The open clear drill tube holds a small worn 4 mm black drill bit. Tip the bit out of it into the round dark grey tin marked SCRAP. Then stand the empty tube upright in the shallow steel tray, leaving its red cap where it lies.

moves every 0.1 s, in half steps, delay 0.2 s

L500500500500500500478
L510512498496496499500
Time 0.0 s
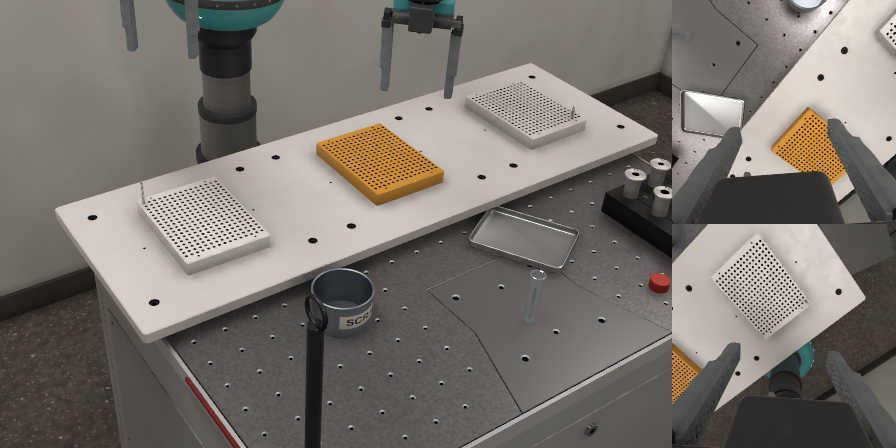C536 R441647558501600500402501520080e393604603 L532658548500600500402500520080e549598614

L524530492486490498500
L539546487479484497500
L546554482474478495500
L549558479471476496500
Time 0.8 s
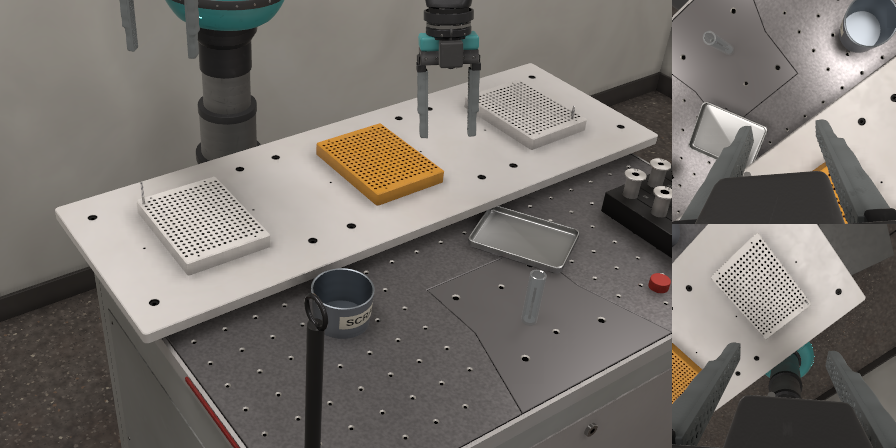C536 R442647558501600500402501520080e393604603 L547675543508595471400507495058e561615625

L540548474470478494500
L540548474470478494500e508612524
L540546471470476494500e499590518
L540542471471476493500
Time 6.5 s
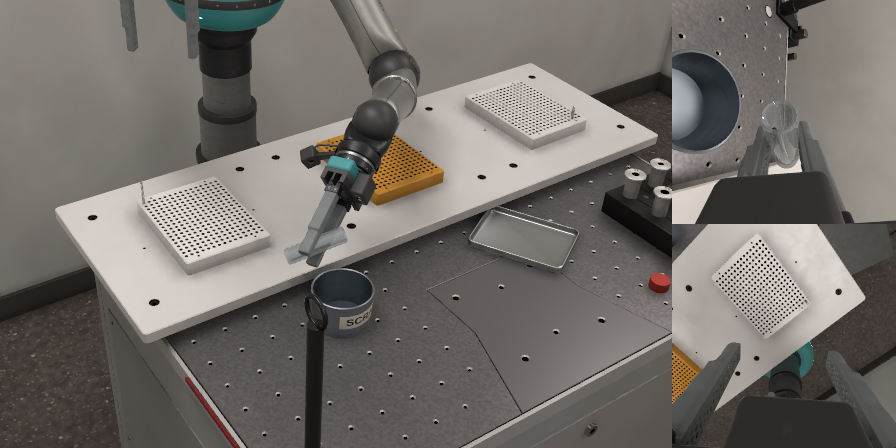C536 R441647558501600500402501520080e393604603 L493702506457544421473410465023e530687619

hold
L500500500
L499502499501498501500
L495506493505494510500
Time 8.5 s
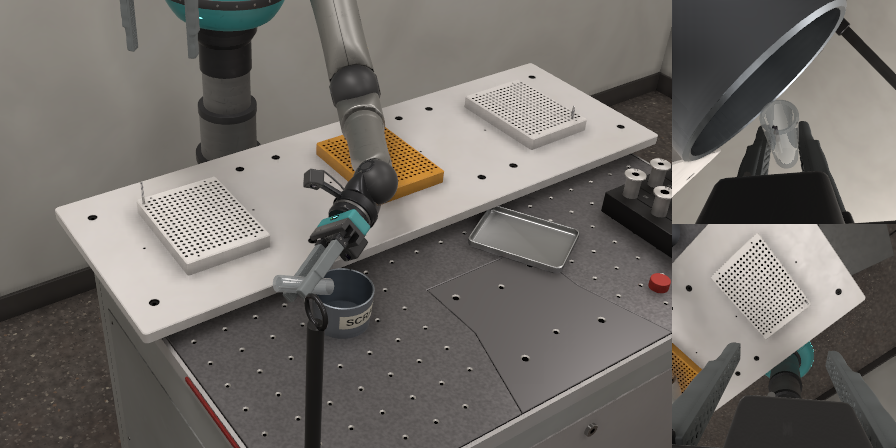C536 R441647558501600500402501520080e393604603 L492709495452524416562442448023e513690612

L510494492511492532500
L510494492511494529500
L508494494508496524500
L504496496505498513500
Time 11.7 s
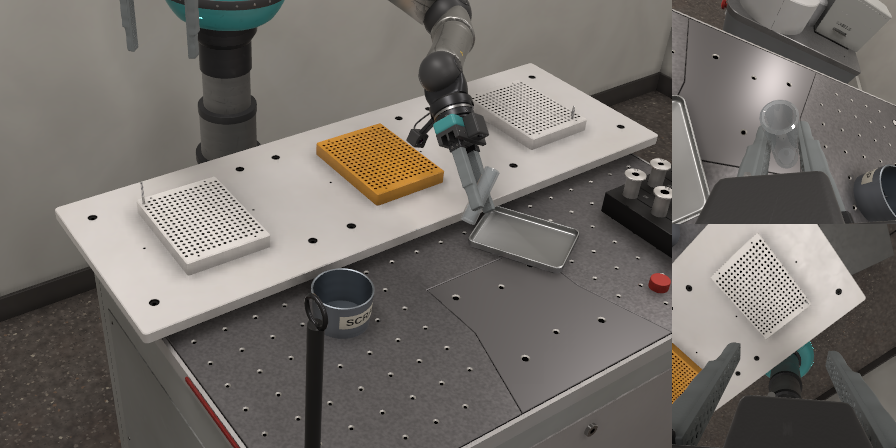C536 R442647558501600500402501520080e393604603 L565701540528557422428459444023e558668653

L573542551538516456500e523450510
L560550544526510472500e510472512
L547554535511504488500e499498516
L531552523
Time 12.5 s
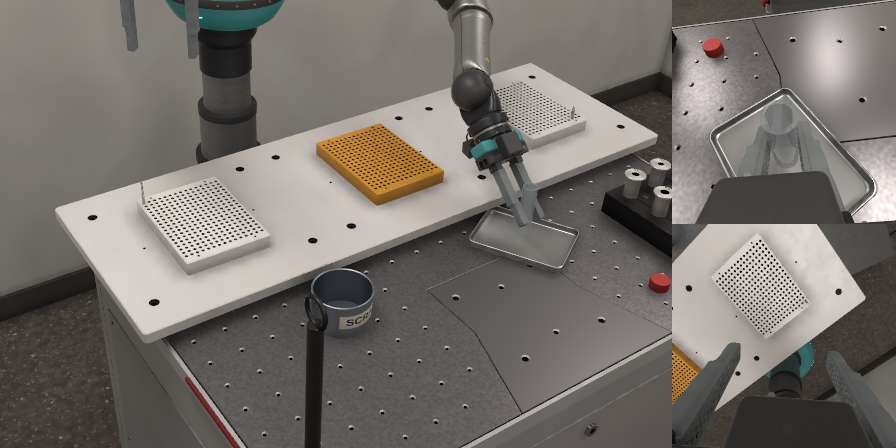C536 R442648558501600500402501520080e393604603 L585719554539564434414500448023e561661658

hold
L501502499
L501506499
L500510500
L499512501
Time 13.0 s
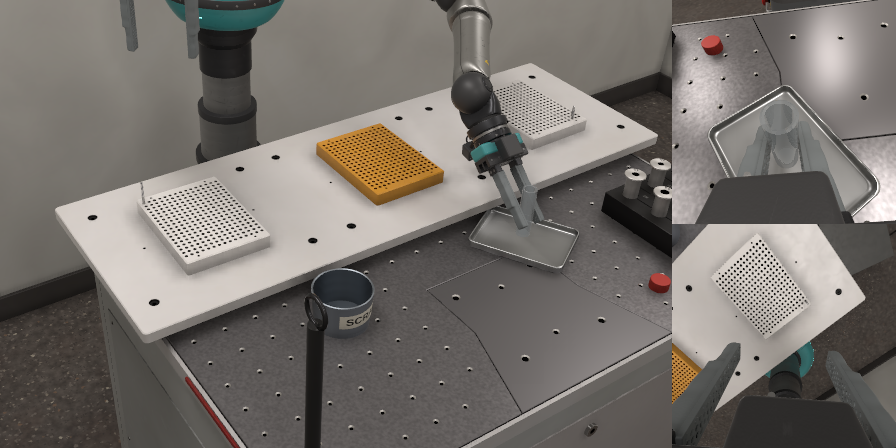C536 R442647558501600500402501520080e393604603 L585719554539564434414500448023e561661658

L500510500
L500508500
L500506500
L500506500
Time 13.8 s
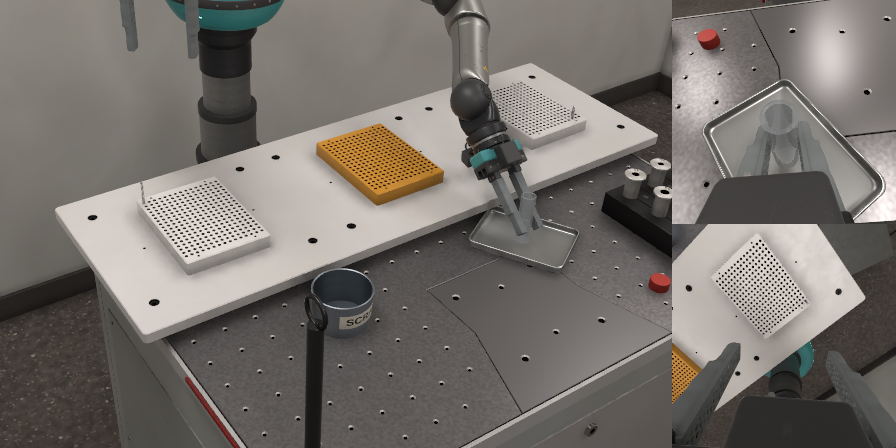C536 R441647558501600500402501520080e393604603 L585722554540564434414500448023e560663658

hold
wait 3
L500500500500500500521
hold
hold
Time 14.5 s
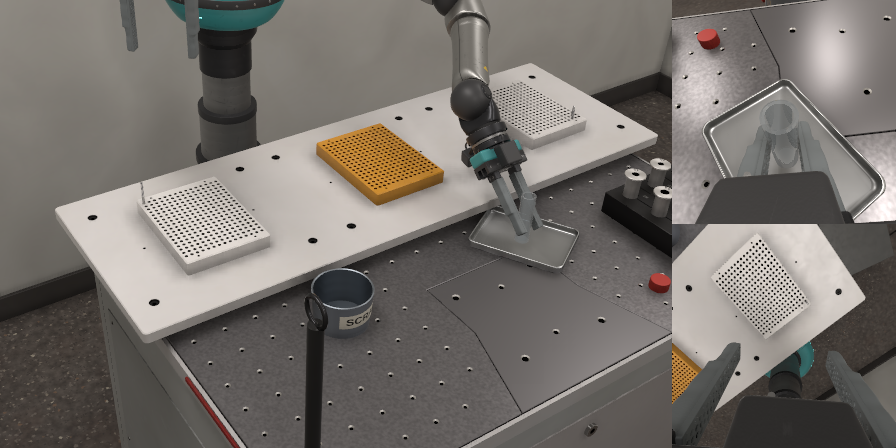C536 R442647558501600500402501520080e393604603 L585722554539564434414500448023e560663658

hold
hold
hold
L499498501501500499536
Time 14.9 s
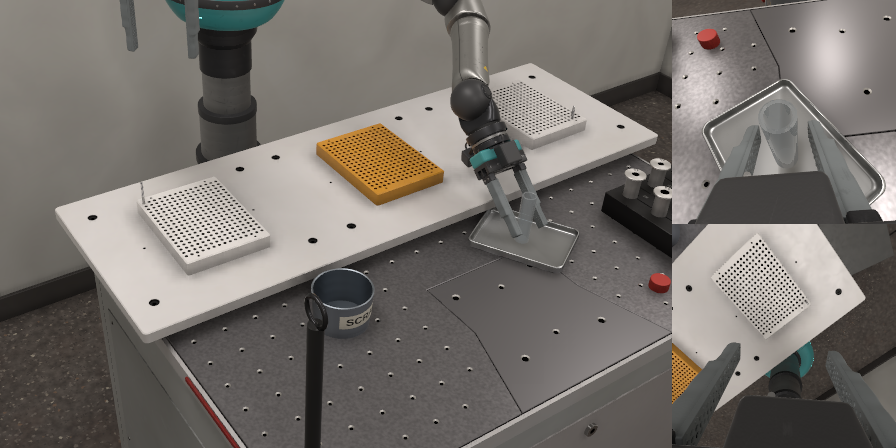C536 R442647558501600500402501520080e393604603 L585722554539564434414500448044e560663658

L495490512
L487476523
L476460538
L471446549e484506562
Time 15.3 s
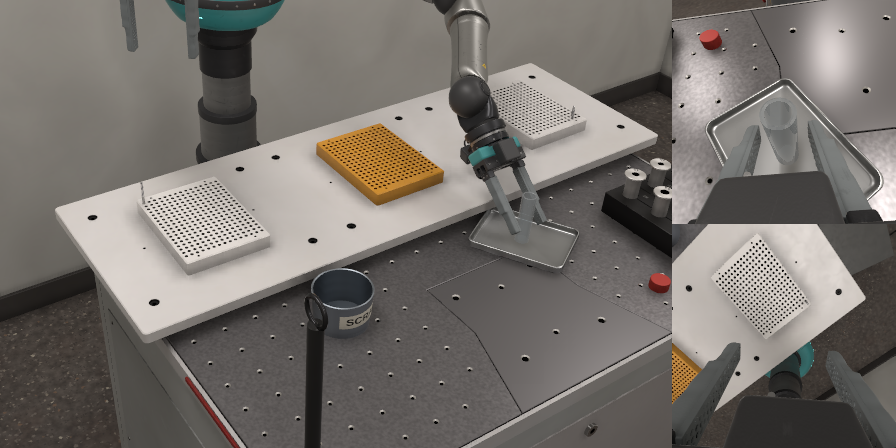C536 R442648558501600500402501520080e393604603 L584720556540565435414501448044e560662660

L468440552e470526565
L470436551e460538561
L471434549e458540551
L472432545e464530540
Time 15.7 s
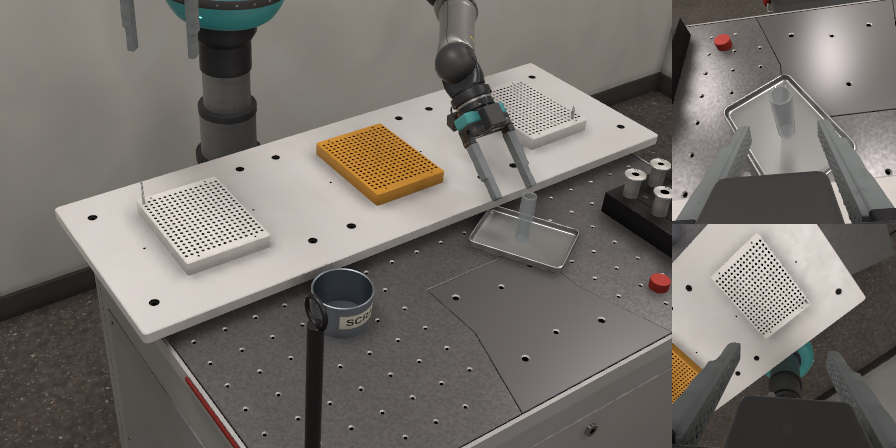C536 R442647558501600500402501520080e393604603 L577707567540564435414501448071e555666674

L476442538e472522528
L481452529e484510518
L491472516
hold
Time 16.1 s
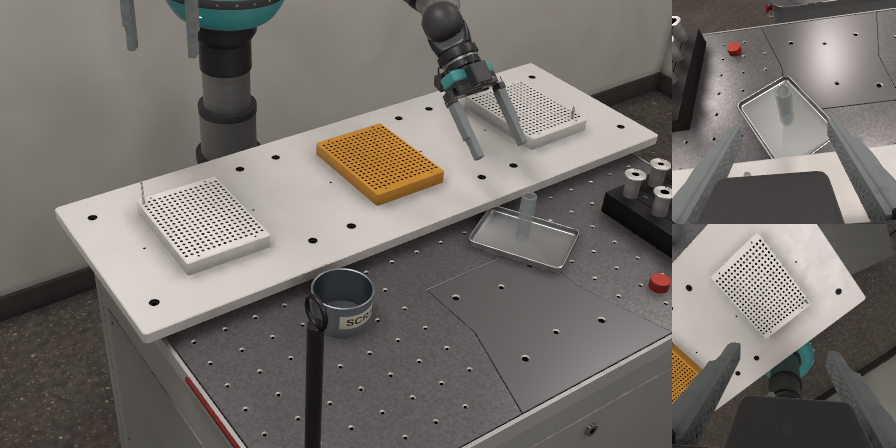C536 R442648558501600500402501520080e393604603 L572694576540564435414501448080e549671680

hold
hold
hold
hold
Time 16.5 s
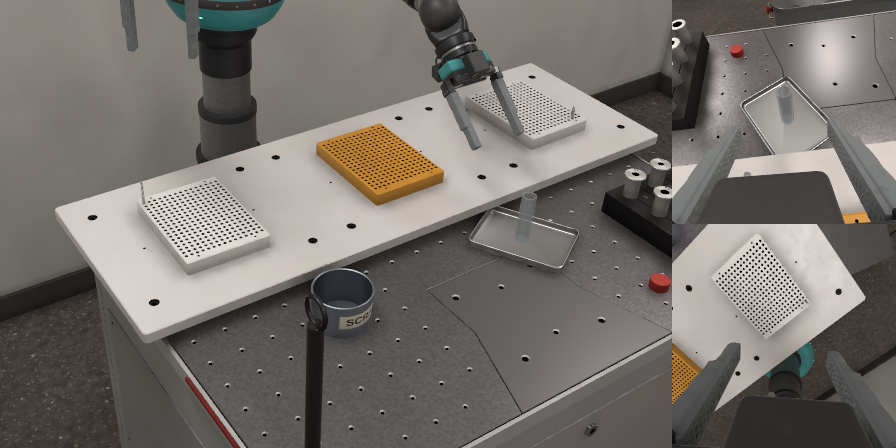C536 R442647558501600500402501520080e393604603 L571693576540564435414501448080e549671681

hold
hold
hold
hold
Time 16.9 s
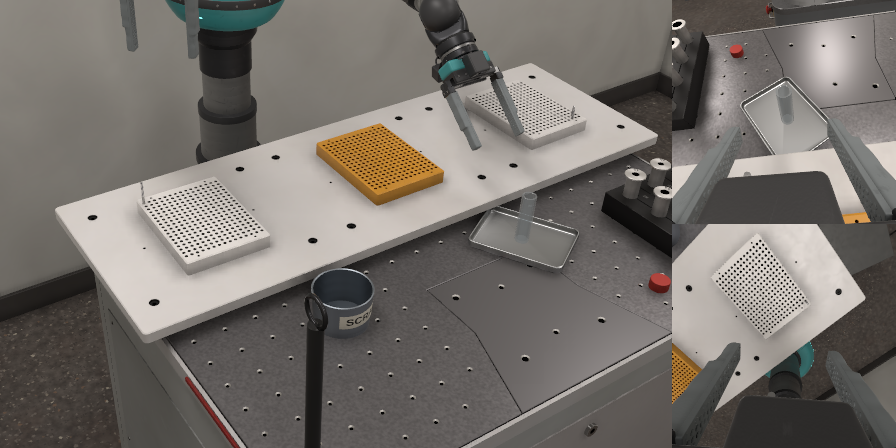C536 R442647558501600500402501520080e393604603 L571693576540564435414501448080e549671681

hold
hold
hold
hold
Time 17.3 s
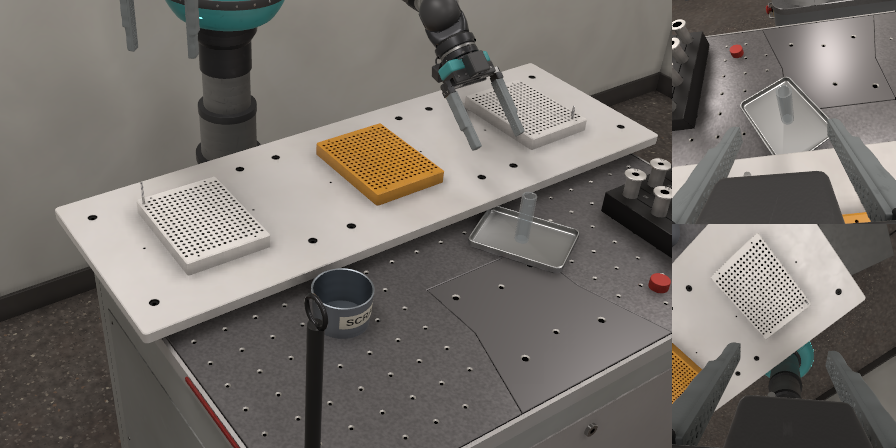C536 R442647558501600500402501520080e393604603 L571693576540564435414501448080e549671681

done
